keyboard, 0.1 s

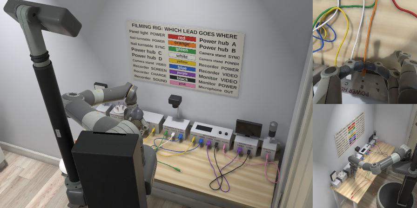R -188 1271 1475, 7 99 -7, -95 9 29, 0, tips 0 -13 158, 30 94 176, 0 8 160, -30 94 176. Base. Camera 1312, -3 59 81, 100 6 0

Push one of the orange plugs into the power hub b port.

-
